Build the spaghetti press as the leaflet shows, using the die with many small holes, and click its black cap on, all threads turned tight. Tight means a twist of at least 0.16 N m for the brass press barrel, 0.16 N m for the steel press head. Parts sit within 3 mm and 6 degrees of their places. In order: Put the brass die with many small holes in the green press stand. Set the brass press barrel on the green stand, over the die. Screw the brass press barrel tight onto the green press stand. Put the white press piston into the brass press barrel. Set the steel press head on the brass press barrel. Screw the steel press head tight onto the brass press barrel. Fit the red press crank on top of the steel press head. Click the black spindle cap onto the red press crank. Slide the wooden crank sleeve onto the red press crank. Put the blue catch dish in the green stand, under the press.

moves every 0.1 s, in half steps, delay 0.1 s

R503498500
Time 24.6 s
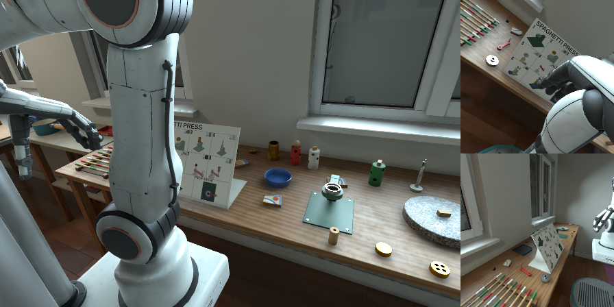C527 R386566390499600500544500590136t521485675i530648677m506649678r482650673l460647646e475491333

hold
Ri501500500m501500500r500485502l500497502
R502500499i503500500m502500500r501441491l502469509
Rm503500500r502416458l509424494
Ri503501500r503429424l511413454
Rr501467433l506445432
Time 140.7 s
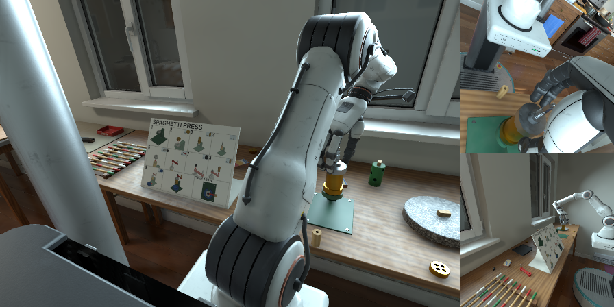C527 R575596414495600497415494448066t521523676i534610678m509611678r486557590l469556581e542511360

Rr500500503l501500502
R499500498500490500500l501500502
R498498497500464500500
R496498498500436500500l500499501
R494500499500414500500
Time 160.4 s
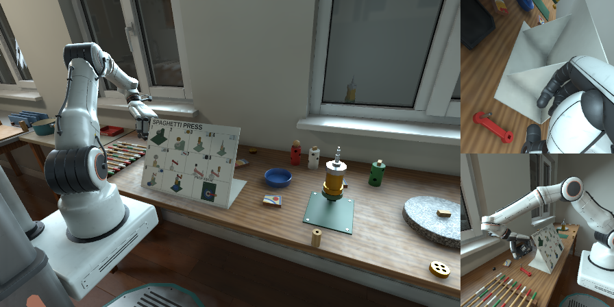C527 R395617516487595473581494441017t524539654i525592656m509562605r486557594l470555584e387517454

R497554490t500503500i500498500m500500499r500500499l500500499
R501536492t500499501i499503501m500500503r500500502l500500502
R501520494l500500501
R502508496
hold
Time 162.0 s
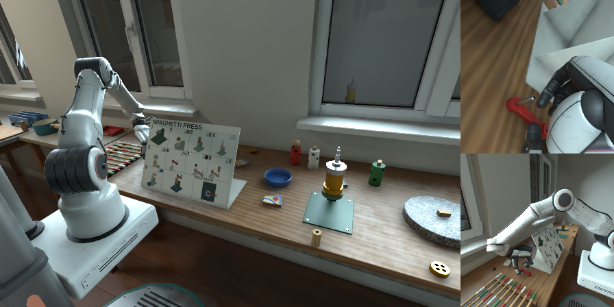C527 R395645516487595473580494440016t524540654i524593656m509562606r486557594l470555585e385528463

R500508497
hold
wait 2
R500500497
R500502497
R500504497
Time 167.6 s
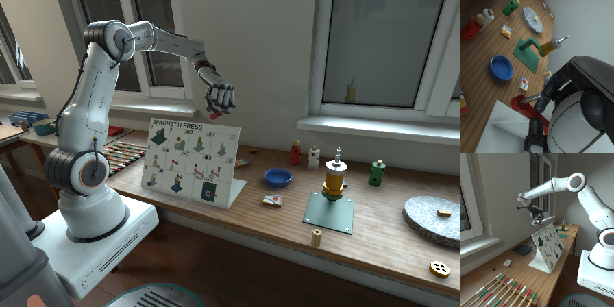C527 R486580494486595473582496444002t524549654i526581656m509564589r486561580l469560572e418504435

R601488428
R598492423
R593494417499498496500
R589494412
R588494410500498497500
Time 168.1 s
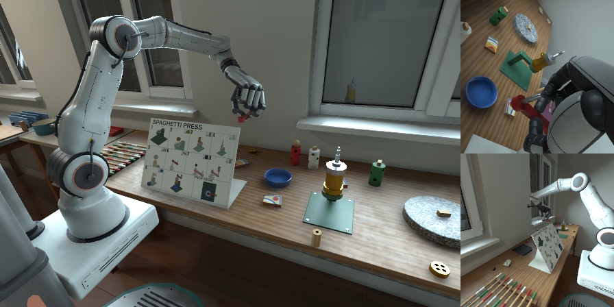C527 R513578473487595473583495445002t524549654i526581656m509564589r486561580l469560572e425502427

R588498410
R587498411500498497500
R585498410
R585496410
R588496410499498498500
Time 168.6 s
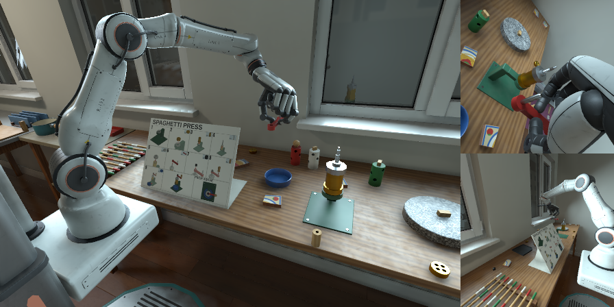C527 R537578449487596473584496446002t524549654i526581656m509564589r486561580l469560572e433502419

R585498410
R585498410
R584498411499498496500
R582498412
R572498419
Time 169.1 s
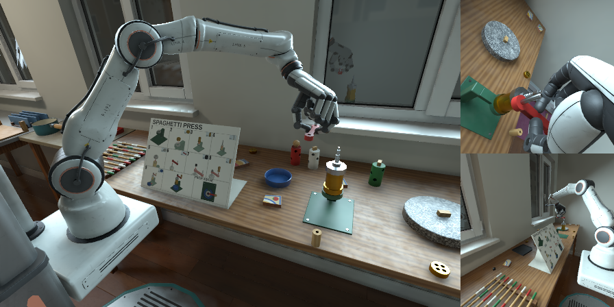C527 R561577424487595473584496447002t524549654i526581656m509564589r486561580l469560572e444506413

R564496428
R551496444
R538498456
R525498470500498497500
R514496482
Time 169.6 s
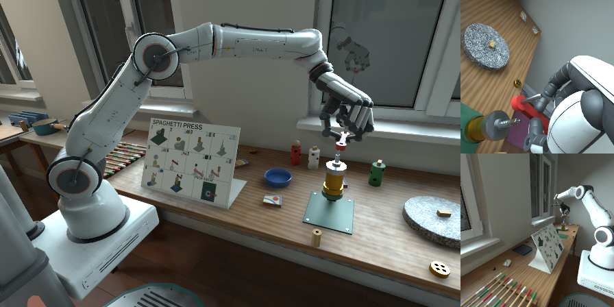C527 R576577408488595473585496447002t524549654i526581656m509564589r486561580l469560572e454513408

R504496492
hold
hold
Rt502510497
hold
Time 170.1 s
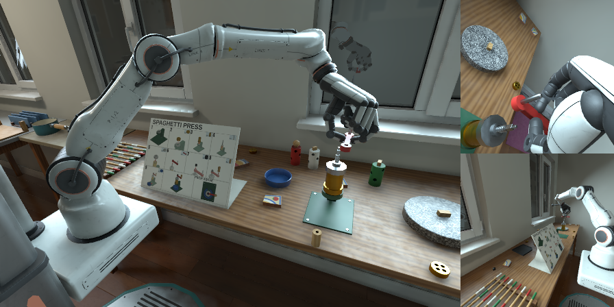C527 R578577407489596473585495447002t524549654i526581656m509564589r486561580l469560572e455514407

hold
hold
R496496501
hold
hold
R497498500
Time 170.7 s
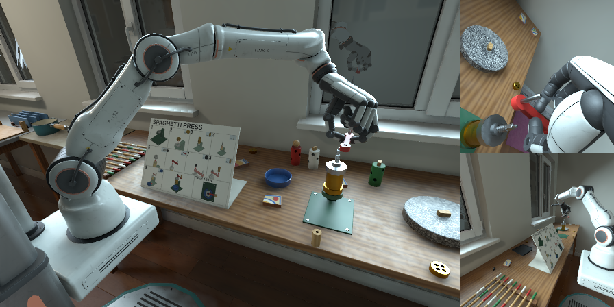C527 R577577407489596473585495447002t525549655i526581657m509564589r486561580l469560572e455513407

hold
R498498504
R499498513
R501500522
R504504529499502498500
R507506537
R507504541
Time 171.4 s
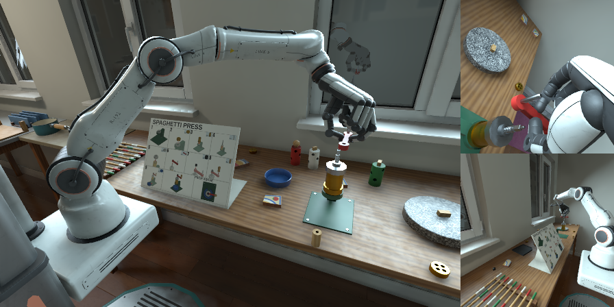C527 R578578411489596473584495447002t525549655i526581657m509564589r486561580l469560572e457516410

R505506538
R503512528
R501516519
R499516508
R497514500
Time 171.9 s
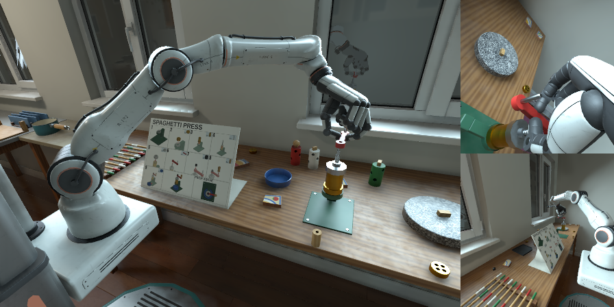C527 R580582421489595472584494447002t525549655i526581657m509564589r486561580l469560572e460522414

R498510497
R497504500
R497502500
R497504500
R496506498
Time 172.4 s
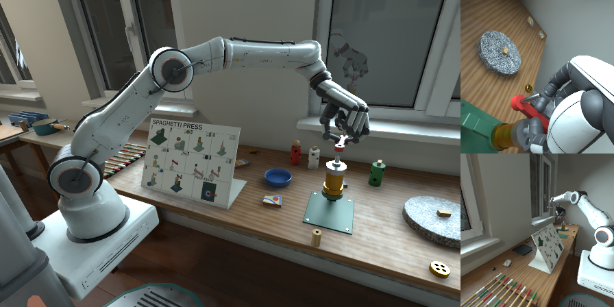C527 R580585421489595472584494447002t525549655i526581657m509564589r486561580l469560572e460522414

R496504498
hold
hold
hold
R497498500t502508496i501492496
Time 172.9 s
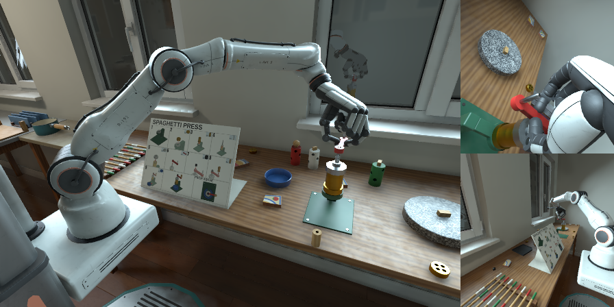C527 R580586421489595472584494447002t525549655i526581657m509564589r486561580l469560572e460522414

Rt501503499i500497499
Rt500499500i500501500
hold
Rt499498500i500502500
Rt500497500i500503500
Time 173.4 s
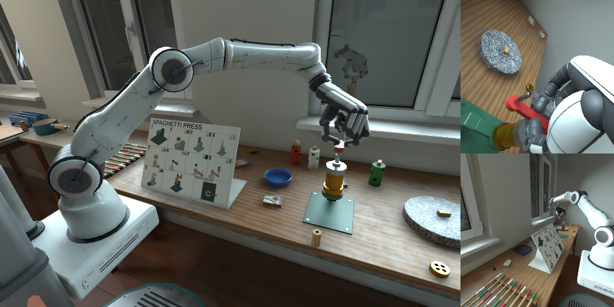C527 R580586421489595472584494447003t525548655i526582657m509564589r486561580l469560572e460522414

Rt500495500i499506500m500499504r500499502l500499502
Rt499490500i498511499m500498509r500498506l501497507
Rt499493500m500497511r500498505l500498505
Rm500499510r500498509l502497505
Rm500500507l501498504
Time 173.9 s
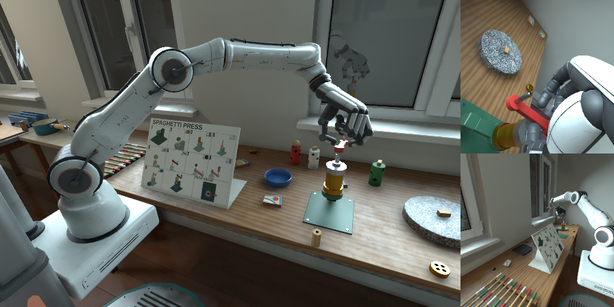C527 R580587421489595472584494447017t524539655i524594656m509561599r486559585l469557578e460522414

Rr500499507l501498504
Rr500500503
R496498498m500500501r500500502l501500502
R495498496r500500501l501501502
R494496495
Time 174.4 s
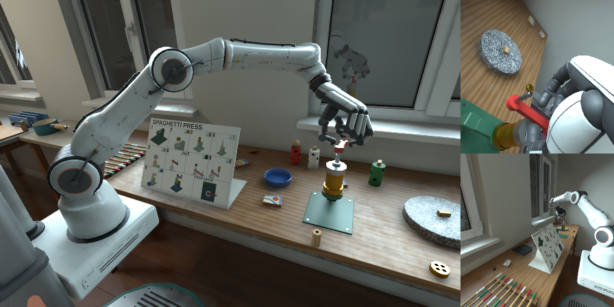C527 R580587421489595472584494447018t524538655i524594656m509561605r486557593l470555583e460522414

R493496493
R492496489l500500501
R488496484
R485496479
R483496476
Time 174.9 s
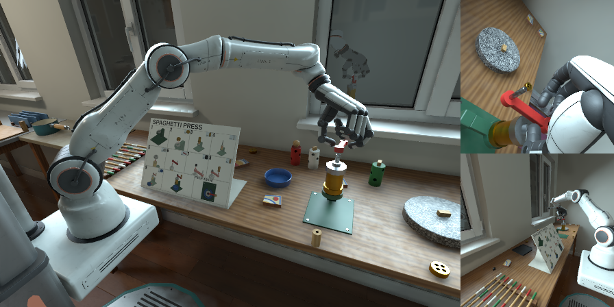C527 R579587418489595472584494447018t524538655i524594656m509561605r486557594l470555585e459519413

R479494473
R480496475
R485496479
R490496485
hold
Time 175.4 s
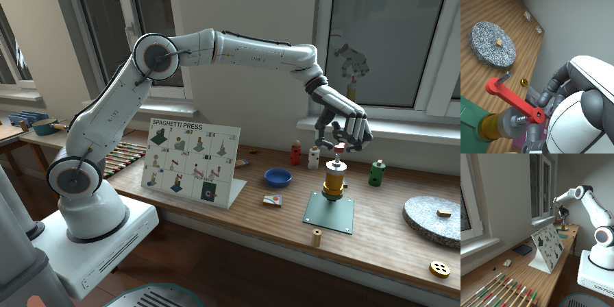C527 R575586412489596472584494447018t524538655i524594656m509561605r486557594l470555585e454513409

R496498498
Rt500502500i500499500
Rt501507500i501493501
Rt501508500
Rt500503499i500497499m500500499r500500499l500500499
Rt501507497i501494496m500500496r500500496l501501497
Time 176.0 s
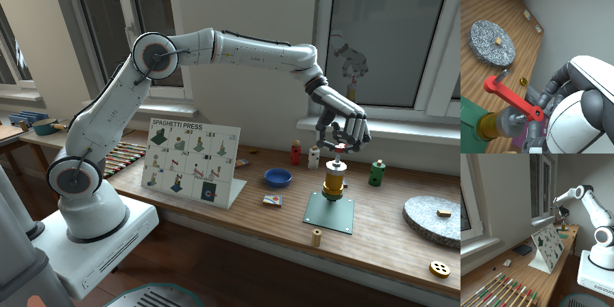C527 R574586411489595472584494447009t524544655i525589657m509561605r486557594l470555585e454513409

Rt501512494i502489493m500500495l501501496
Rt501514494i502488494m500500495r500500496l501501496
R497498500t501514494i502487495m500500495r500500496l501501496
R497502500m500500496r500500496
R499506498t502514495m500500496r500501496l500501497
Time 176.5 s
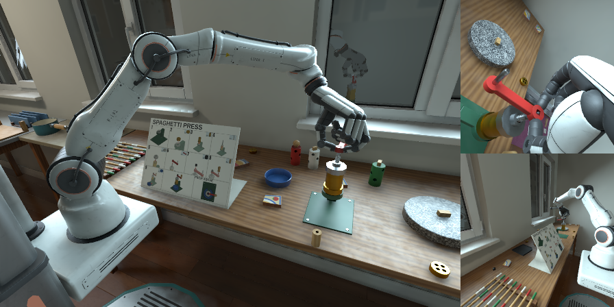C527 R574587411489595472584494447006t524547653i525587655m509562598r486557588l470557579e454513409

R499510498m500500496r500501496l500501497
R497514500m500500496r499501496l500501497
R497516500m500500496r499501496l500501497
R497516500
Rm500502498r500502498l500501498
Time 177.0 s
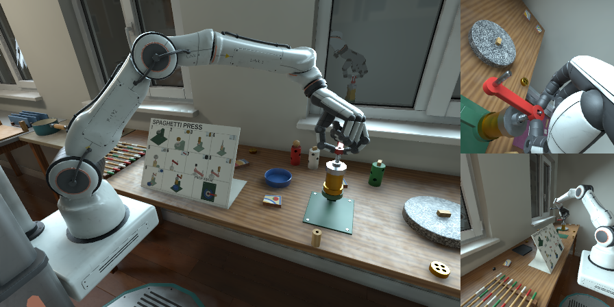C527 R574588411490596473584494447006t523547654i525587655m509562591r486558582l469559574e454513409

hold
hold
R498510501m500501499r499502499l500500499
R498514501
hold
hold
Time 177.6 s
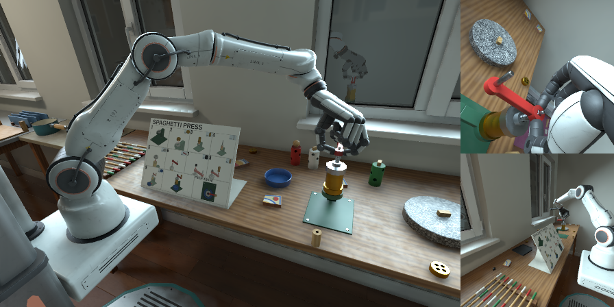C527 R574589411490596473584494447007t523547653i525587655m509564589r485561580l468559572e454513409

hold
R499516498
R499520498
R498518501
hold
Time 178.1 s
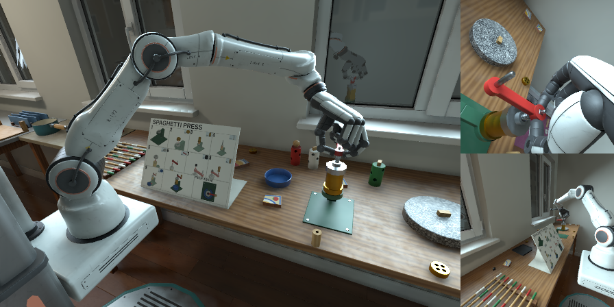C527 R574591411490596473584494447007t523547653i525586655m509564589r485561580l468559572e454513409

Rt505514495
hold
R500500500500500500500
hold
hold
hold
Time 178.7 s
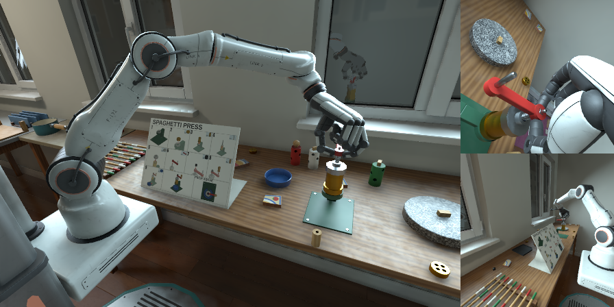C527 R574591411490596473584494447007t523547654i525586655m509564589r485561580l468559572e454512409

R500498500500500500500
hold
hold
R498500501
Rt504513494
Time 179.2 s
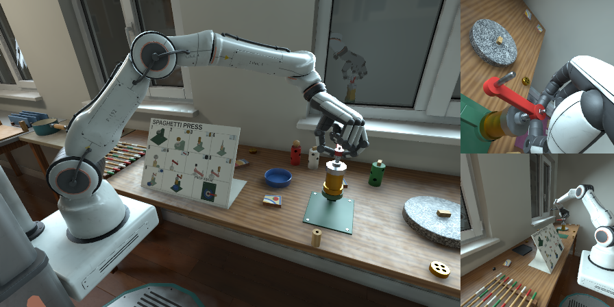C527 R574591411490596473584493447007t524547654i525586655m509564589r485561580l468559572e453512409

Rt502506498i501494498
Rt499500500i500499500
Rt500499500i500501500r501500500l499500500
Rt500499500i500502500
Rt501499500i500502500
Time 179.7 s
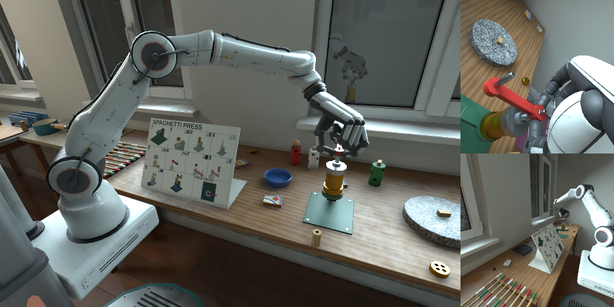C527 R574590411490596473584493447009t523545654i525587656m509564589r486561580l468559572e453512409

Rt500497500i499503500
Rt500494501i499506500m500498507r499498505l502498505
Rt500493501m500497510l502499504
Rt501497500m500497511r500497510l501499506
Rm499500509r500498507l501499503
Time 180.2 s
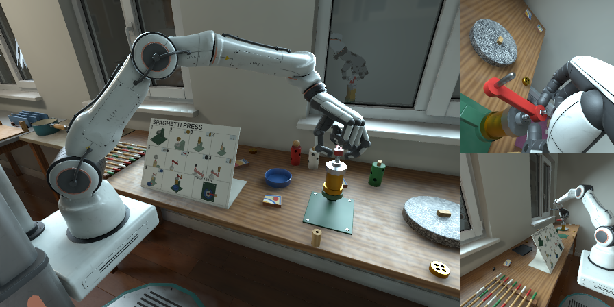C527 R574591411490596473584494447017t523539655i524594656m509562595r486559584l469558576e454512409

Rr500501505l502497505
Rm500501504r500500503l501498504
R497492500498500501500r500500503l501498504
R498482501l500500503
R500468503498500501500r500499502
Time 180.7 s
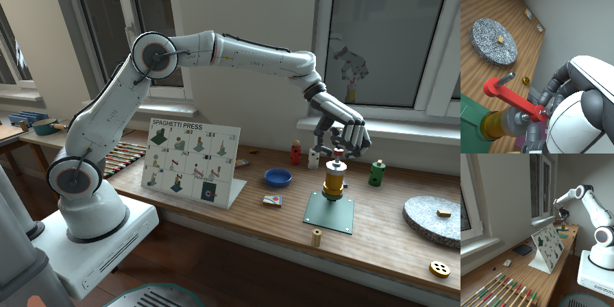C527 R574590411490596472584494447018t524539654i524595656m509562605r486558592l470555582e454513409

R498456501
R497460500
R496470498
R497482500
hold
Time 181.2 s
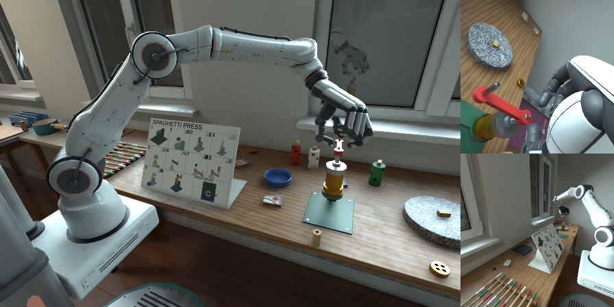C527 R574582411489595472584494447018t524539654i524595656m509562605r486557594l470555584e453512409

hold
hold
Rt500506500i500495500
Rt500511500i501489501
Rt500502500i500498500r500500499
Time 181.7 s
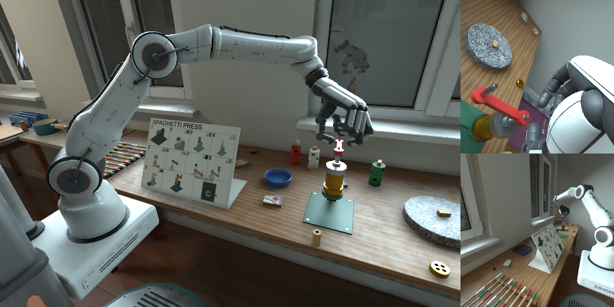C527 R574581411489595472584494447014t524542654i524592656m509562605r486557594l470555584e453512409

Rt501506497i501495497m500500496r500500496l501501497
Rt500499500i500497500m499500500r500500499l501500501
Ri500496501r500500501
Rt500501502i500498502m500500503l500500502
Rt500502500i500497499m500501501
Rt501509497i502491496m500501497r500501497l500501497
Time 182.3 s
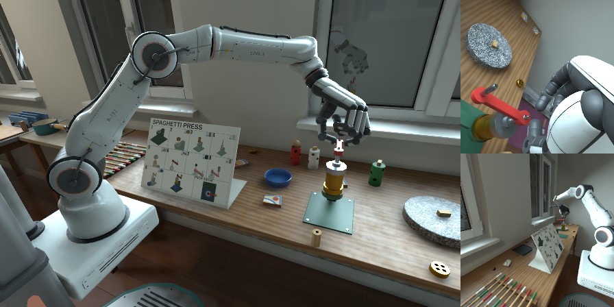C527 R574581411489595472584494447006t524546654i525586657m509561605r486557594l470555585e453512409

Rt500500499i500498499m500501500r499500500l501500500
R496500498t500504498i500496498m500500499r500500498l500500498
R496506498t499498502i499504502m500500503r500500502l500499502
R497510500
R497510500t500498502
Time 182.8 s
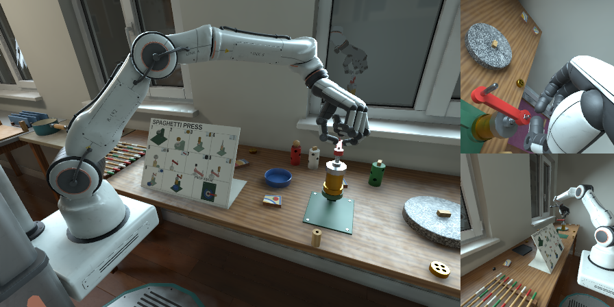C527 R574582411489595472584494447000t525551653i526581655m509562604r486557592l470556583e453512409

R497510500
R497508500
R497508500
R497510500
R496508498
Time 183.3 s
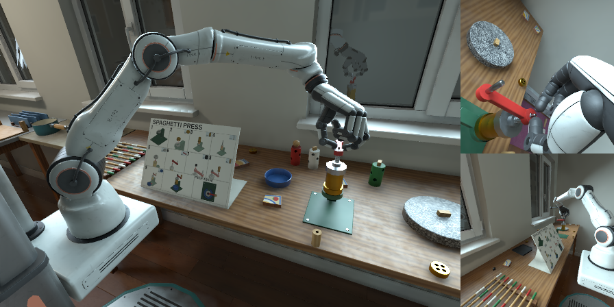C527 R574585411489595472584494447002t524550654i525584656m509562606r486557594l470555585e454513409

R496508498
hold
Rt501498502
Ri500499500
R497508500
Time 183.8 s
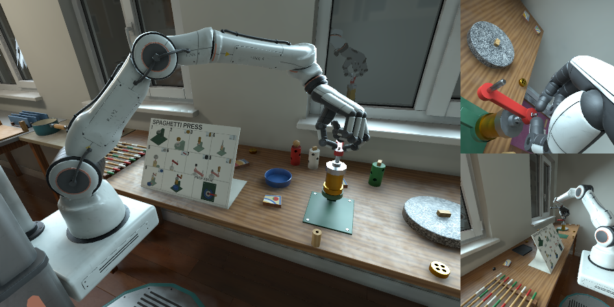C527 R574585411489595472584494447002t524550653i525585657m509562606r486557594l470555585e454513409

R497510500t502498502
R497514500t502498503
R497516500
hold
Rt503497504
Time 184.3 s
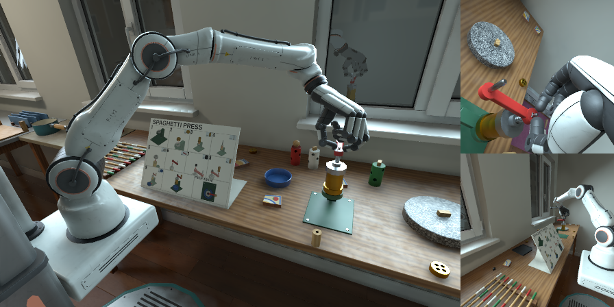C527 R574586411490596472584494447002t523550653i525585657m509562606r486557594l470555585e454513409

hold
Rt504497504
Ri500498499
Rt504496505
R499520498t504496505
R499524498
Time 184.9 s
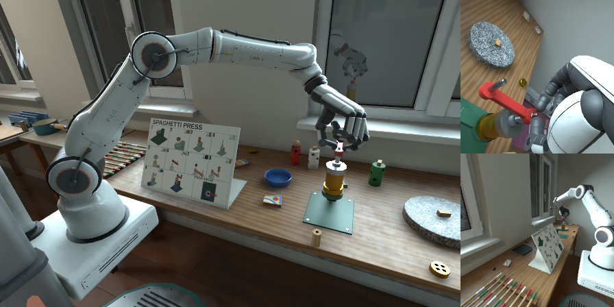C527 R574586411490596472584494447002t523550654i525584657m509562606r486557594l470555585e454513409

R497526500t505496505
R496530498
Rm499500500
Rt506496506i501498499
R499530498t503496504i500498499
Rt502500501i501496498m500500498r500500498l501501498
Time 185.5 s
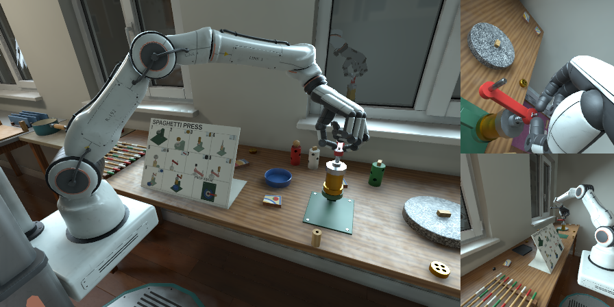C527 R574586411491596473585493447002t523550653i525584657m508562606r486557594l470555585e453512409

Rt502502499i501494497m501499495r500500496l501501496
R497532500t502504500r500500496
R494532499t501501502i500496499m500500495r500500496l501501496
R494534499t502499503i500497500m500500495r500500496l500501496
R494536499r500501496
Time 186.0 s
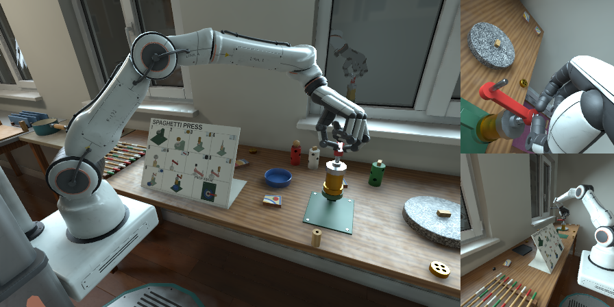C527 R575586411491596473584493447000t523552650i526583655m509561600r486557590l470556581e454513409

R494538499m500501498
hold
hold
R494514499t501499502i500498500
R493488500t500500501i500499500
R487454506t500499500i500501500
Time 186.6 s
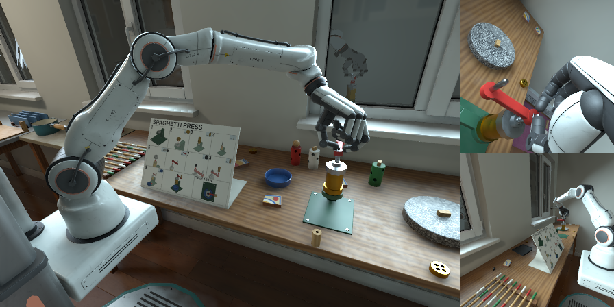C527 R575586411490596473584494447000t523552650i526583655m509562596r486558586l470557578e454513409

R477426519t500499499i500502500
R451442542t500494500i499506500m500500502r500500502l500499502
R428480564t500489503i498510501m500499505r500500503l500498503
R418504575t501489503m500498505r500501505l500499505
R416512575t501493503i499506501m500499505r500500503l501499503
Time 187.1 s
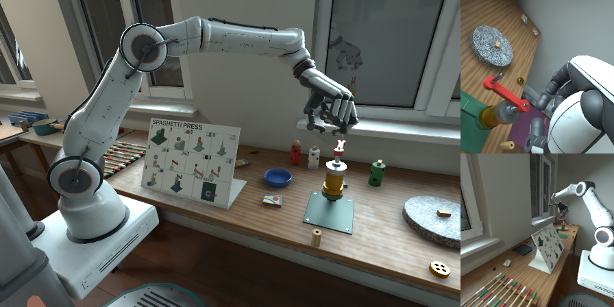C527 R565575420490596472584494447008t523546651i525589656m509562599r486558588l469556579e446507411

R416518575m500500504r500500503l501500503
R417520574t500499501i500501500m500501503r499499502l501500502
R417522574r499499502
R416520575r500499502l500500501
R416520572m500500501
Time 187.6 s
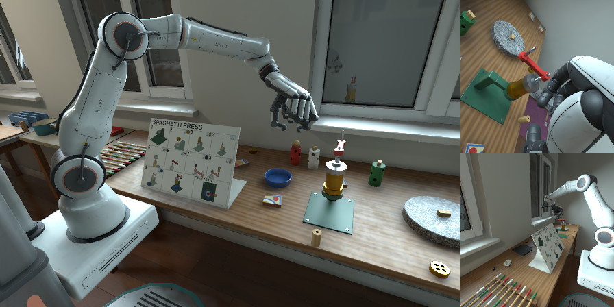C527 R543580440490595472584493447018t524539654i524595657m509562605r486557592l470555584e434501415

R418520571
R417522574
R419522572
R417522574
R417520574
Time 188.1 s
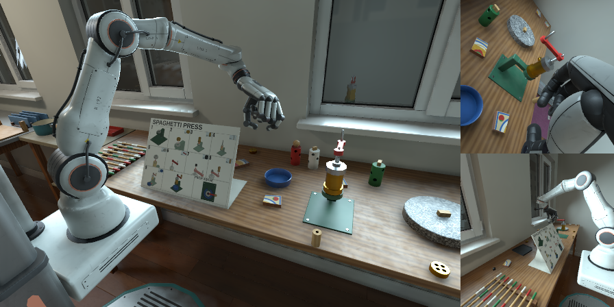C527 R521586461490595472584493447018t524539655i524595657m509561606r486557594l470555584e427500421

R419520572
R419522572501496502500
R419522572503492500500
R416520572506490501500
R416520572506488501500
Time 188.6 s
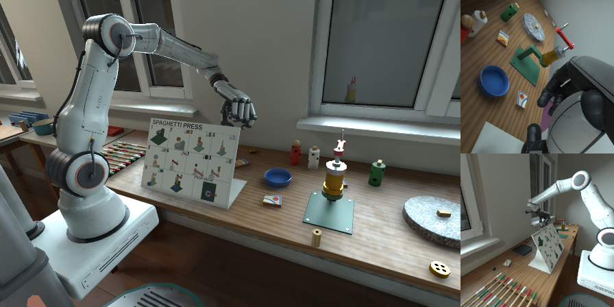C527 R499592481492596472586493449018t524539655i524595657m509561606r486557594l470555584e420501429

R418520571507486500500
R418520571507484500500
R419518570507484500500
R419520572507482500500
R419520570507482500500
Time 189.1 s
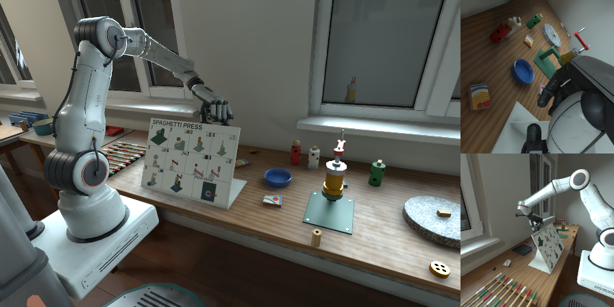C527 R476597502497597475592493461018t524539655i524595657m509561606r486557594l470555584e412502435

R419520570509480499500
R421520571509480499500
R421518568510480500500
R421518568510480500500
R421520568508480501500
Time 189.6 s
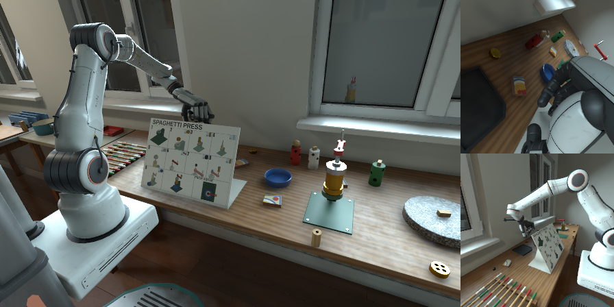C527 R454603522503598481597493479018t524539655i524595657m509561606r486557594l470555584e404505441

R421520571510480503500
R421520571511478502500
R422518570510478500500
R422518570508480501500
R424520569510482503500
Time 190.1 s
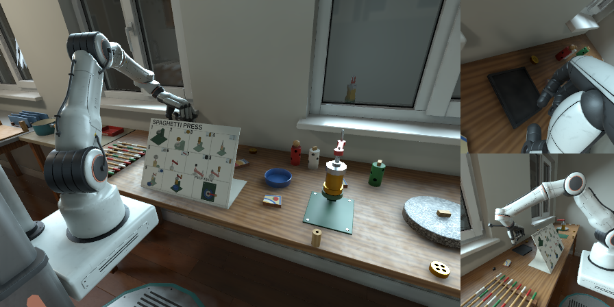C527 R432609543506599489600493498018t524539655i524595657m509561606r486557594l470555584e395511449

R424524569510482503500
R425530568510482503500
R429540565508484501500
R434552559507486503500
R447564550507486503500
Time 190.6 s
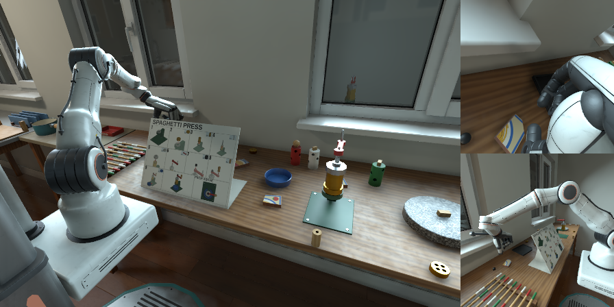C527 R411617562507600496599494514018t524539655i524595657m509561606r486557594l470555584e386522458

R462568537507488503500
R478562521507492503500
R490550510507494503500
R497534502504496502500
R502518499
